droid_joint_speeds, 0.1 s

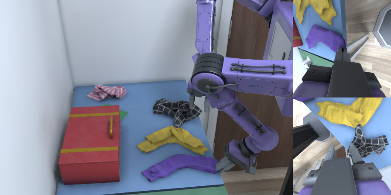R joints 121 18 36 125 -73 -46 28, 354 -106 119, 0 -1 -100, 96 -28 0, 48. L joints 93 -9 19 133 -135 -91 104, 273 122 16, 57 -7 -82, -81 10 -57, 5. Torso joints 826. Base. Camera 435 950 890, 10 -82 -57, -99 -11 -2

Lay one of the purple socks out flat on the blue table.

[0.00, 0.00, 0.00, 0.00, 0.00, 0.00, 0.00, 0.49, 0.00, 0.00, 0.00, 0.00, 0.00, 0.00, 0.00, 0.92, 0.000, 0.000, 0.000, 0.00]
